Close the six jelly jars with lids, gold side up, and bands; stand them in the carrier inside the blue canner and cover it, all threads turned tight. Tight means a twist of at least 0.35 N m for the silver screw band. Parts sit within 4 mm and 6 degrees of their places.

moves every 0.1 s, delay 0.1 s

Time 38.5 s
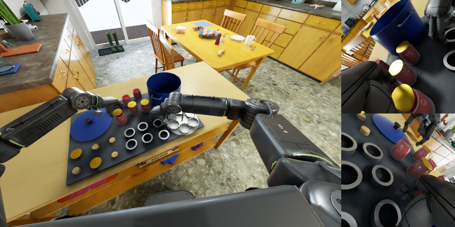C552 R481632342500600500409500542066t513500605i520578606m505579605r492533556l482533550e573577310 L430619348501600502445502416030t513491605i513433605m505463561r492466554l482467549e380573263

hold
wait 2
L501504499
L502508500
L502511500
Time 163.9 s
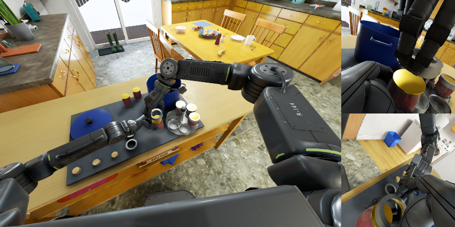C552 R483602332500600500422500438050t513507604i521570605m505569605r492536547l482535543e566551317 L483622332587550498498500400048t512491604i520431605m505431605r492464547l482465542e388591260

R500502498t502525496m500488498 L500498498500500501500
R500505498 L499498498499500503500t502483498i500507500m500509499
R499512498 L499498498499500504500
R499517498 L499499498498500504500
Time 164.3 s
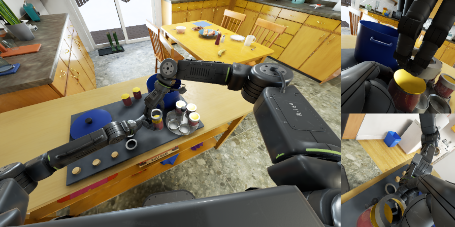C552 R483603332500600500422500438050t513507604i521570605m505569605r492536547l482535543e566552317 L483622331586551498498500400048t512491604i520431606m505430605r492464547l482465542e388590261

R499519498
R500517498t502523497m499489498
R501513498
R501510498500503500500t502526495i498486498m500488497 L501498499500499501500
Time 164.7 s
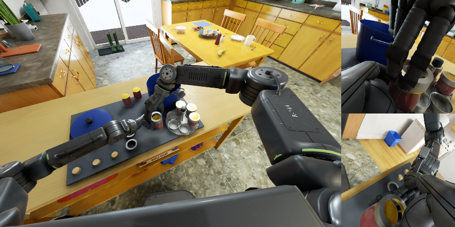C552 R482608332500600500422500438050t513507604i521570605m505569605r492536547l482535543e565555317 L483622331584554497498498400048t512491604i520431606m505430606r492464547l482465542e388590261

R501507499500517500500t504540489i498479496m500481495r500500501e510498498 L502498498500491501500
R501505500500535500500t504546484i498476495m500478493e521488496 L503498496500481500500t505484498i499507499
R502502500500551500500t504547483i498474494m500477493e529477494 L502499495500471500500
R502501499501560500500i497474494r500500499e522459494 L502498495501464500500
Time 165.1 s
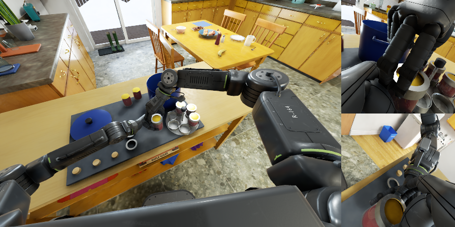C552 R483611332501600500411501454048t513508604i521569605m505569605r492536548l482535543e570553316 L483623331584554505508497400047t512490604i520431606m505430606r492464547l482465542e392598255

R502499499500562501500 L501497496501462500500
R501499498500559502500e496442495 L500496497501464499500t503486499m500509498
R501500497499554502500t504543486i496477495m498479494 L500496497501466499500
R501500496499554502500t504538489i497480496m499482495 L501497497501466499500
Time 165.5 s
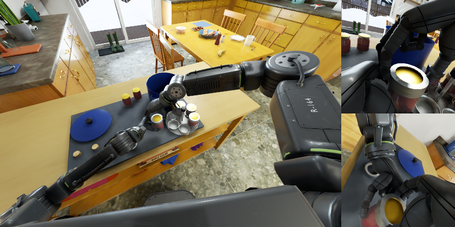C552 R483611332502600501401502517048t512508605i521569605m506569605r492536547l482535543e572537315 L483623331576555535543497410048t512490604i519430605m505430606r492464547l482465542e405614245

R501501497500562502500t504535492i497481497m499483496e492507503 L502499496501462500500t504484499
R501500499501571502500t504532492i498482497m500484496 L503499497501458500500t504482498m500509498e584535476
R501499500502572502500t504531493 L503501497501458500500t505477497i500507500m500509498e589529477
R500498500502563502500e465510509 L502501497500463500500t505473495i500508499m500510497e584519478
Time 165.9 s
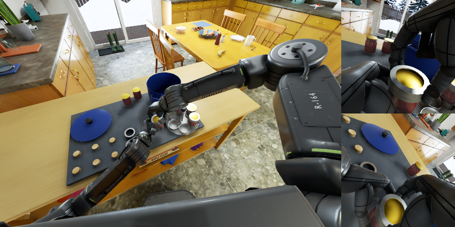C552 R483612331502600498431502572049t512508605i521570605m505569605r492536547l482535543e568539316 L483623332558554561574498433048t512492605i519432605m504432605r492464547l482465542e427624238

R500499499502543501500t504535491i498480496m500482495 L501502497500474500500
Rt504539489i497477496m500480495 L501501497t504476496
Rt504540488i497477495m500479494 Lt503479496i499507499m500509498
Lt502483498i499506500m500508499
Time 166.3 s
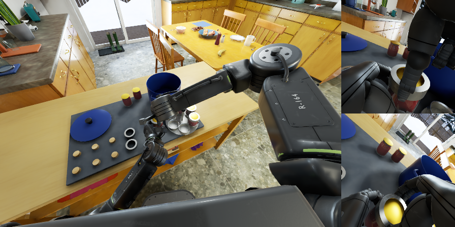C552 R483612332500600500469500595049t513508605i520570605m504569605r492536547l482535543e561540317 L483623331539554575589498455047t513491605i520432605m505431605r492464547l482465542e442627234

Lt501486498i499504500m500506499
R500498499 Lt501488499i500503500m500505499
L500501500t501492500i500503500m500504500
R500498499500499500500 L500501500500501500500t500498500i500501500m500501500
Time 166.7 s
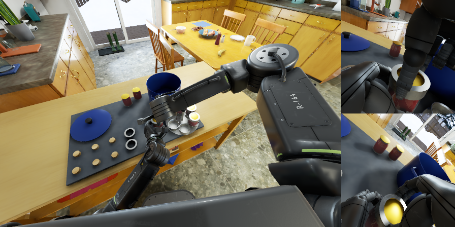C552 R483612332500600500471500596048t513508605i520570605m504569605r492536547l482535543e561540317 L483623331538554575590498456048t513492605i520431605m505431605r492464547l482465542e442627234

R500498499500495500500 L499501499502504499500t500501500i500499500m500499500
R500498499500483501500 L497501498506511498500t500501500
R500498499500468501500t504539489i498478496m501481495e523494495 L496501496510520496500t500502500i500498500m500498500
R500498500499453501500 L496501497509528496500t500502500i500497500m500498500
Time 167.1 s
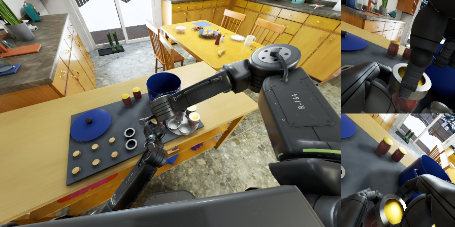C552 R483612332500600500458500591048t513508605i520570605m504569605r492536547l482535543e564540317 L482624331545550574585499448051t513494605i520430605m505429605r492464547l482465542e436626232

R500499500499444500500e525484492 L496500498505533497500t500506500i500493500m500493500r500500501l500501501
R500498499499441500500t502538489 L496499500502535499500t500505500m500495500r500503503l501503503
R500498500500441501500 L496499502501534500500t499503500i500496500r500502505l500501504
R499496501501446502500e502484496 L496499502500532500500r500501503l500501503
